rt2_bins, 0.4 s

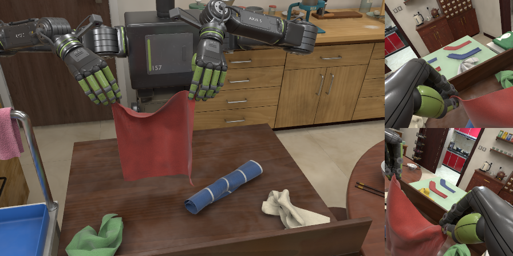R 473 -190 1106, 24 45 -86, 87 30 39, 0, tips 13 44 124, 22 50 125, 4 50 126, -13 47 122, -27 49 110. L 505 -1 1108, 23 -31 -92, -96 6 -26, 0, tips 16 -37 125, 22 -51 126, 3 -46 125, -13 -47 121, -28 -49 109. Base. Camera 1238 -160 1496, -82 18 -54, 20 98 1

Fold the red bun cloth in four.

0 128 128 128 128 128 128 255 128 128 128 128 128 128 128 128 128 128 128 128 128 128 128 128 128 128 128 128 128 254 128 128 128 128 128 128 128 128 128 128 128 128 128 128 128 128 128 128
